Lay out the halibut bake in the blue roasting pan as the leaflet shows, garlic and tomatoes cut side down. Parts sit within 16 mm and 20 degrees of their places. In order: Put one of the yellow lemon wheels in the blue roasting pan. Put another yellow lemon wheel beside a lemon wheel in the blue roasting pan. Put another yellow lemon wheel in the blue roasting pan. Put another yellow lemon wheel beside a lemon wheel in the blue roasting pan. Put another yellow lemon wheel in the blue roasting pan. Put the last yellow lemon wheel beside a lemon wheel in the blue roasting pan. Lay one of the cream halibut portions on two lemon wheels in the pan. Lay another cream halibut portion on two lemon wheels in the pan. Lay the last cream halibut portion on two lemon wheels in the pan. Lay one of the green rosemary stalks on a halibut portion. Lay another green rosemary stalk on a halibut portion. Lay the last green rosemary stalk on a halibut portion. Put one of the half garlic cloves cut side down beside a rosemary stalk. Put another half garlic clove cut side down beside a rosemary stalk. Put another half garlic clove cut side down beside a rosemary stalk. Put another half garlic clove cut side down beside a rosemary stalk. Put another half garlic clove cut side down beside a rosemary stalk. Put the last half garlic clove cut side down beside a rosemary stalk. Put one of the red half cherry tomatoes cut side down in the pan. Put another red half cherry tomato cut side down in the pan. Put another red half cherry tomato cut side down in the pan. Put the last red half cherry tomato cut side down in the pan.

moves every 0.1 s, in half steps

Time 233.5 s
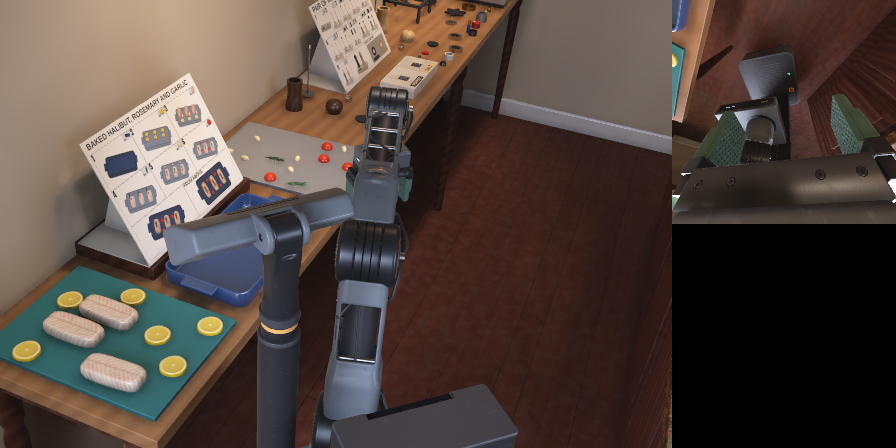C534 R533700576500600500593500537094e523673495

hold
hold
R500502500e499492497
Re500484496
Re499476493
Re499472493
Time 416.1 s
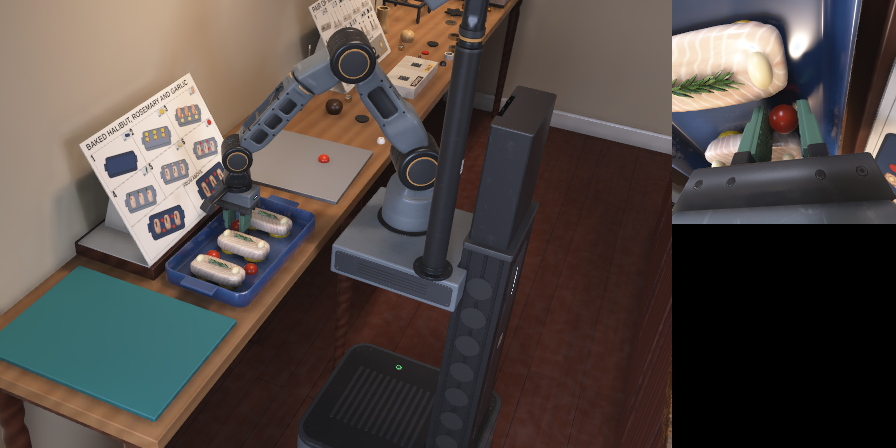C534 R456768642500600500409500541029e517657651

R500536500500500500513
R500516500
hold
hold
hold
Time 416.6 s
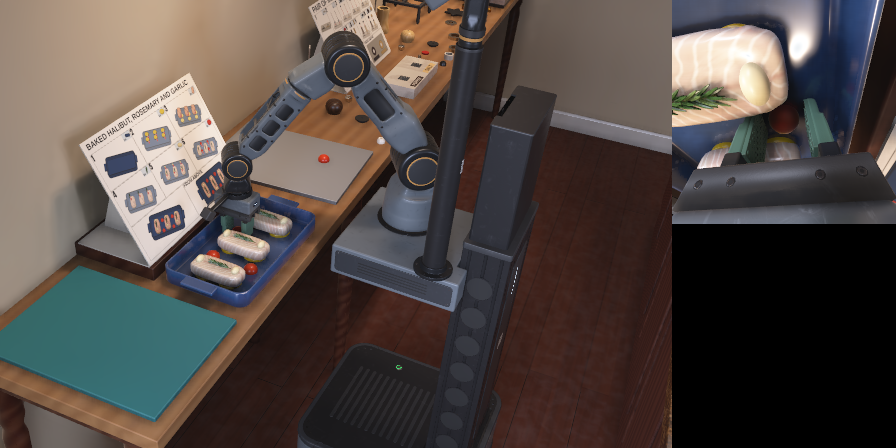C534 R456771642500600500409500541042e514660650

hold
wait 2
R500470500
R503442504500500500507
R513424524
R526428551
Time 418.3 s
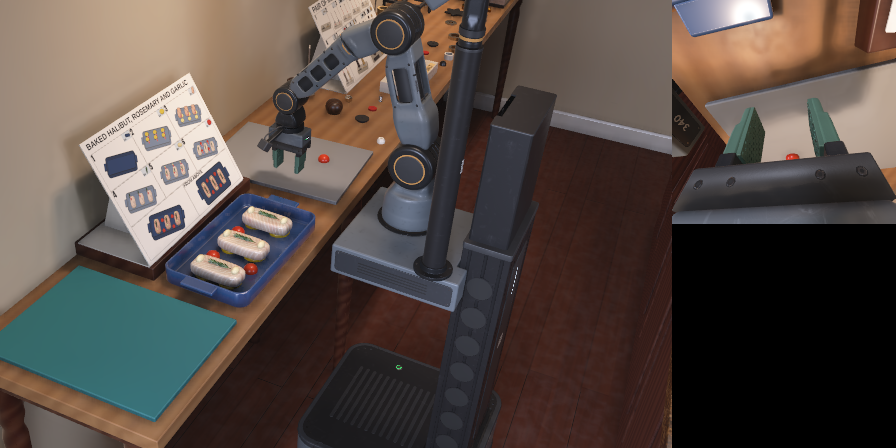C534 R485753695500600500409500541049e542647666

R552500602
R552502602
R552502602
R551504601
R551510601
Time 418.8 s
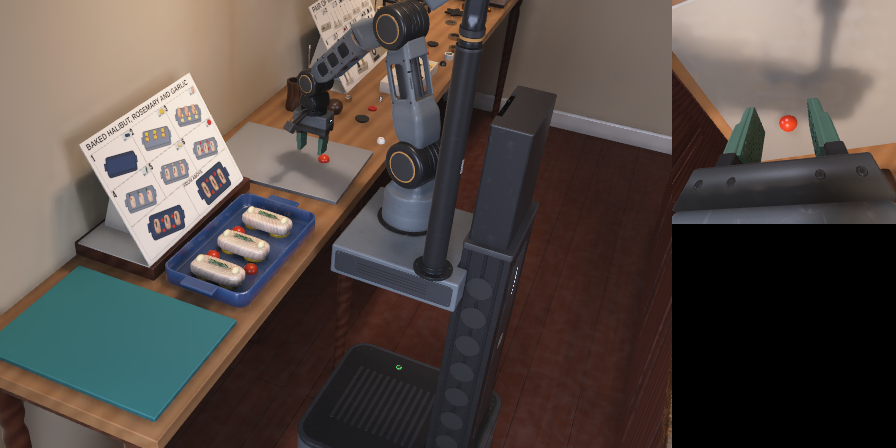C534 R499753721500600500409500541049e544647674

R548518597
R536532571
R522544542
R509534518
hold
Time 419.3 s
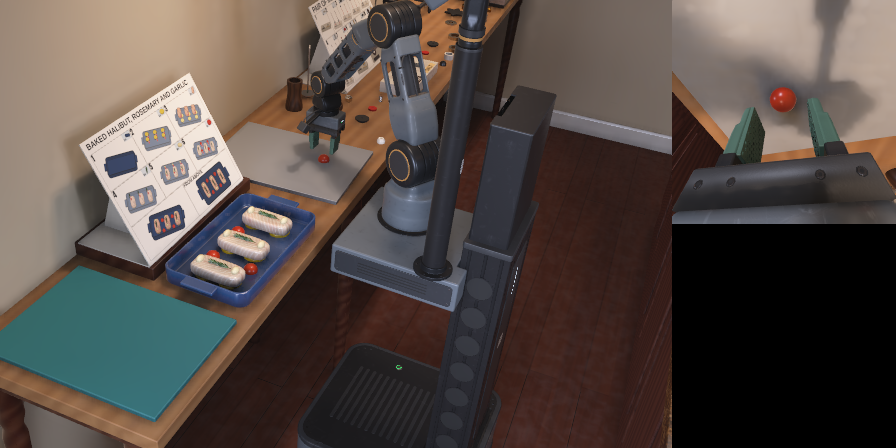C534 R506761734500600500409500541049e541651684

R500500500500500500500
hold
hold
R500524500
R501544498
R500546500
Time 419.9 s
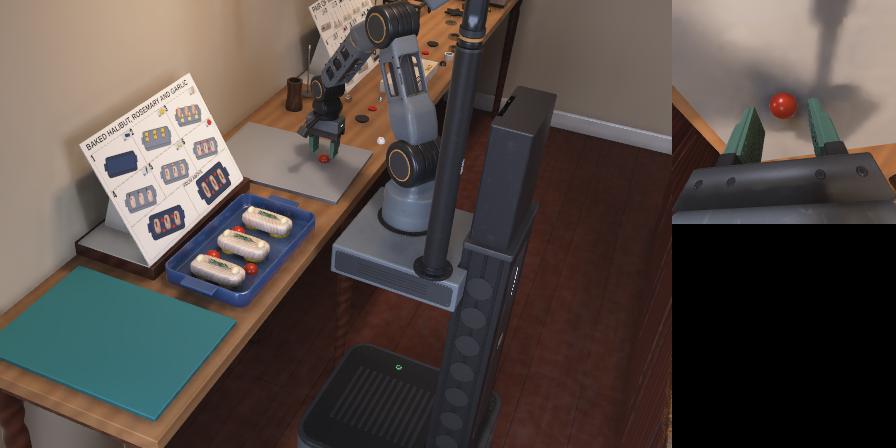C534 R506765733500600500409500541049e540653687

R502530501
R502514501
hold
R500500500
R500500500500500500476
hold
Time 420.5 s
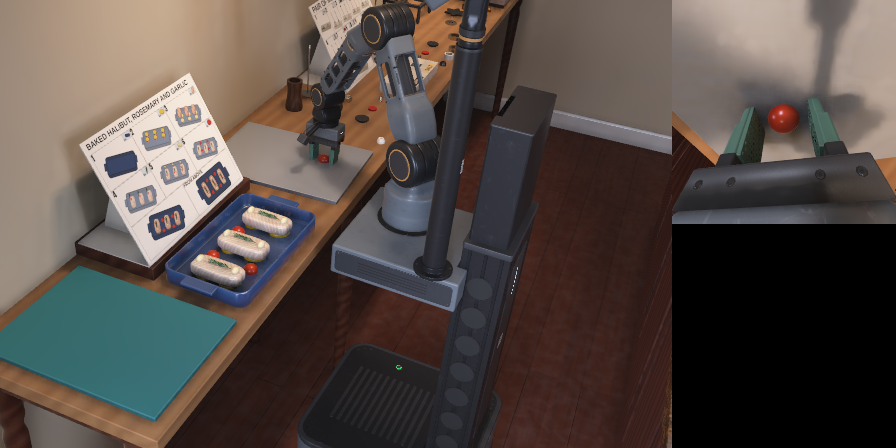C534 R507769734500600500409500541049e538654689

hold
hold
hold
hold
hold
hold
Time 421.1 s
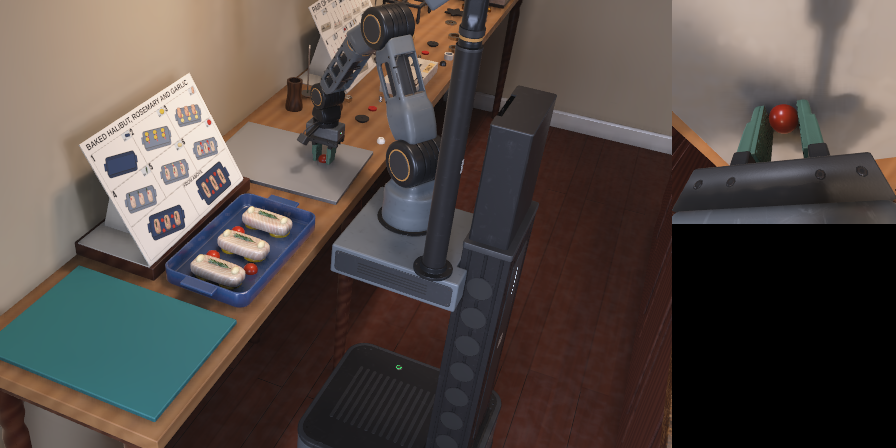C534 R507769734500600500409500541030e538654689

R498468499
R497438492500500500493
R492426462500500500504
R484436429
R475456405
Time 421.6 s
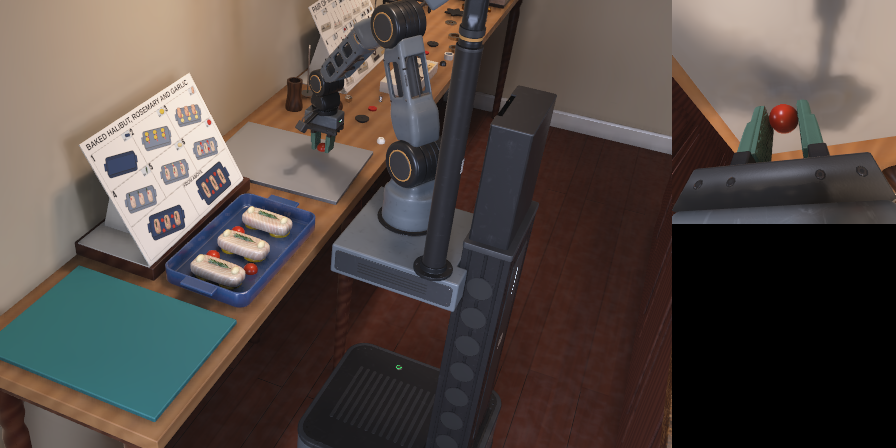C534 R505756726500600500409500541029e544648678

R473476393
R473492388
R472498386
R472502386
R472502386
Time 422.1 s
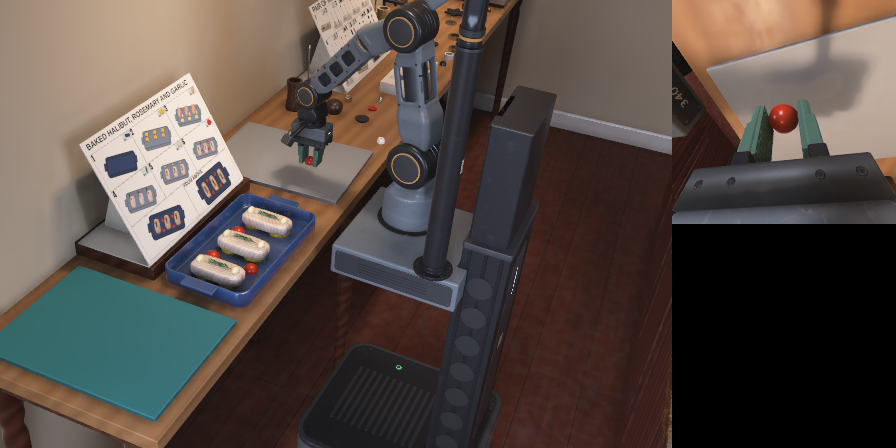C534 R497753698500600500409500541029e549645665

R472502386
R473500384
R470500385
R470502385
R470502385
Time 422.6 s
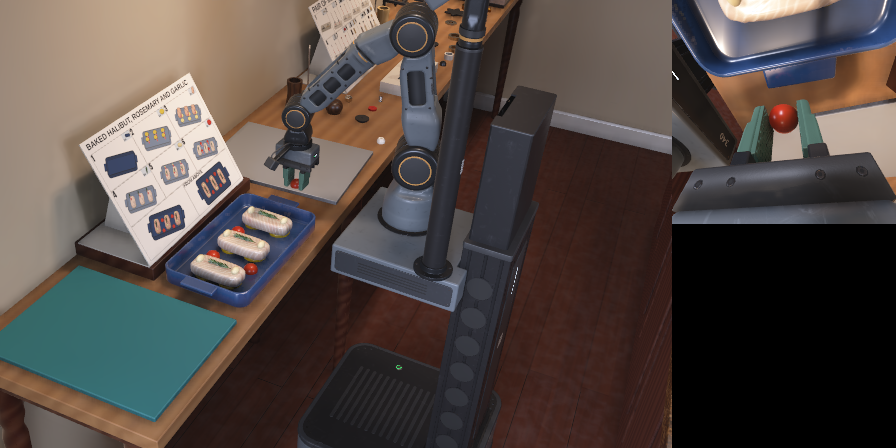C534 R489753668500600500409500541029e550644659

R470502385
R472506386
R472514386
R473534393500500500500
R476552408
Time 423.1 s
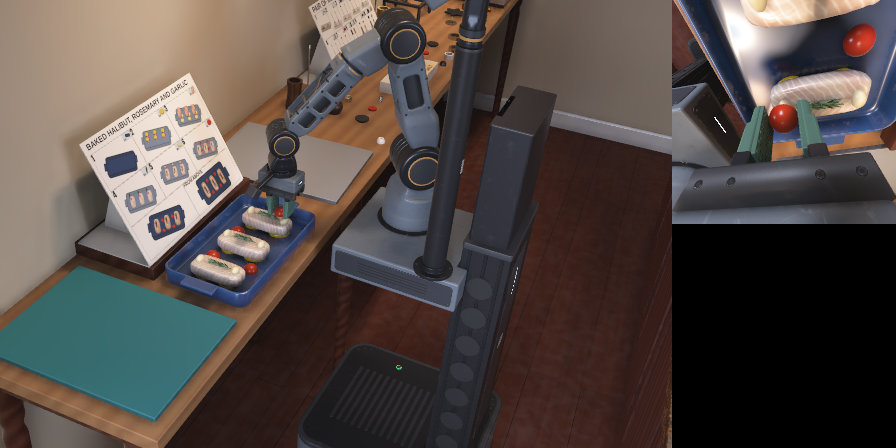C534 R481756639500600501409500541029e540647652

R485568441
R493570474
R498554495
R500534500499500502513
R500516500
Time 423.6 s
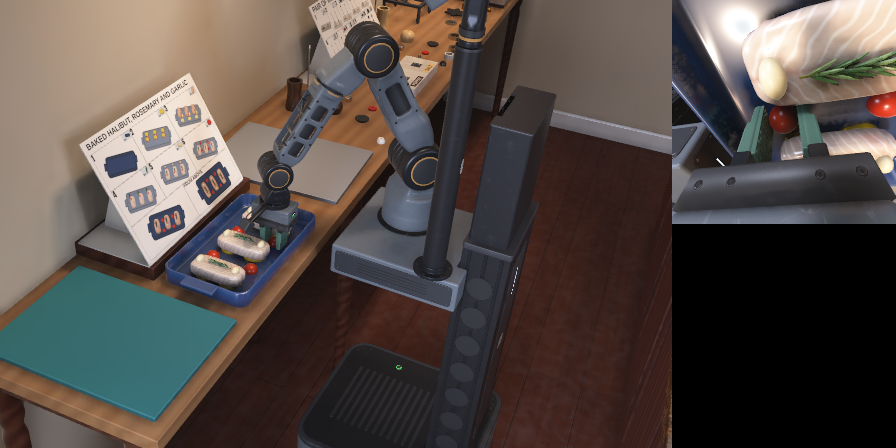C534 R479770631500600500409500541029e527652646

hold
hold
hold
hold
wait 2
R500470500
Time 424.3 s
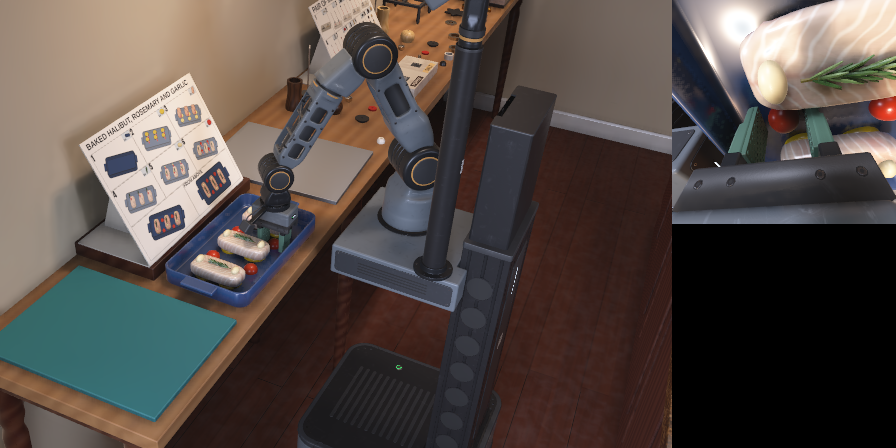C534 R479771631500600500409500541042e527652646

R500440500500502500528
R504420497500508500500
R505418494500518500500
R506424487500528500500
R510430480500536500500
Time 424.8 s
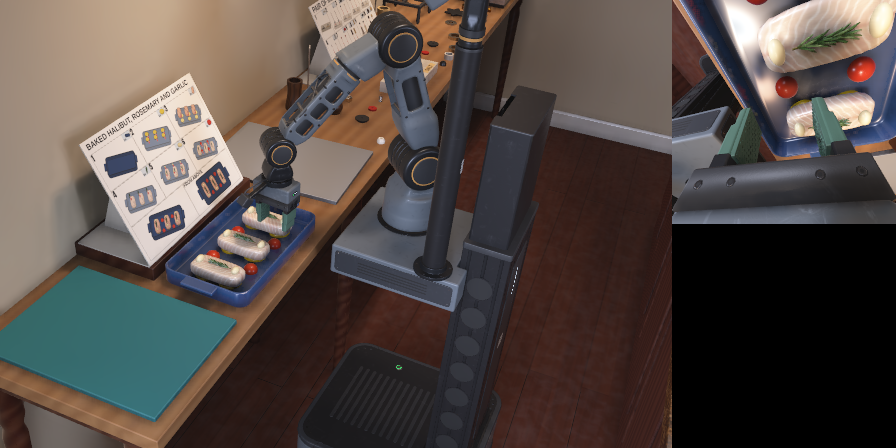C534 R480752630499600500414499552062e541647650

R513438473499540497500
R517442470499540497500
R520446465500538500500
R521448461500538500500
R522448460500538500500
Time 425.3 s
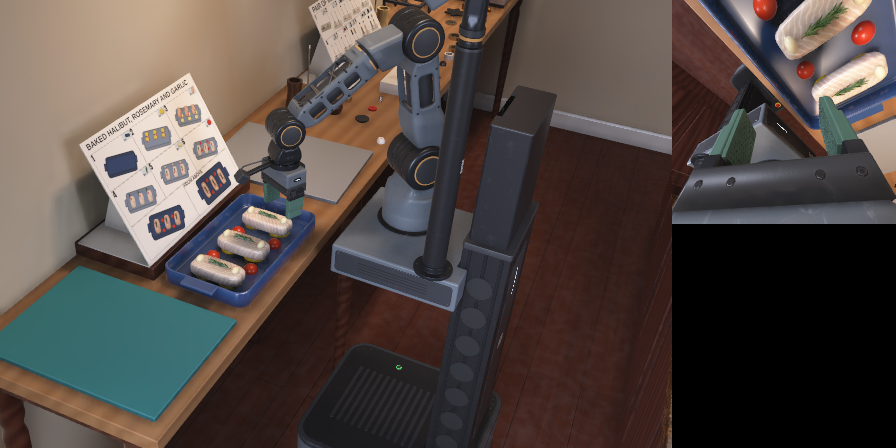C534 R484737622500600500438500578070e551644652

R523450458500540500500
R523452458500538500500
R520456463498534499500
R513474478498522499500
R504490491
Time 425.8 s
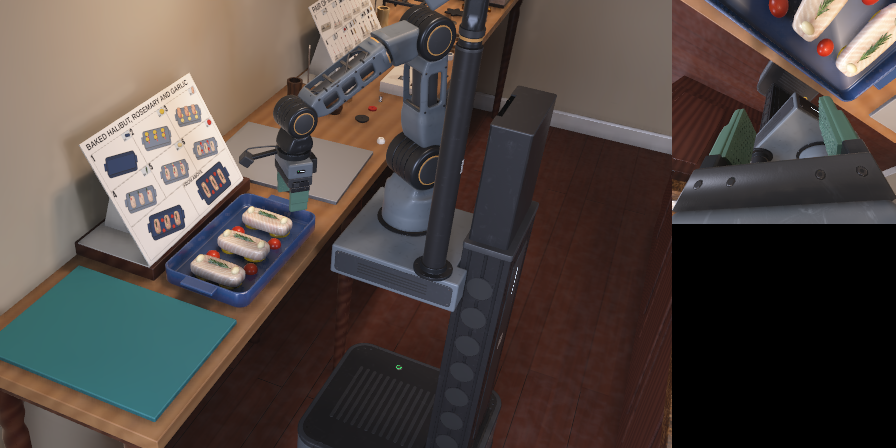C534 R489726612500600500464500593070e556644654

hold
hold
hold
hold
hold
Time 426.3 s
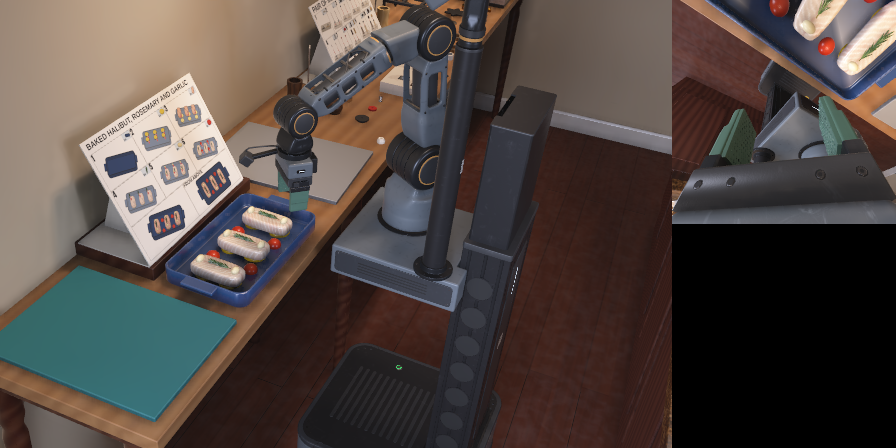C534 R489726612500600500464500593070e556644654

hold
hold
hold
hold
hold
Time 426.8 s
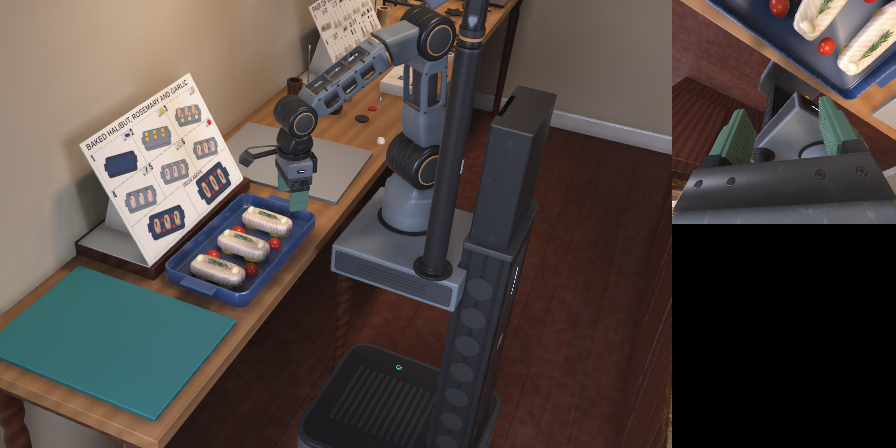C534 R489726612500600500464500593070e556644654

done
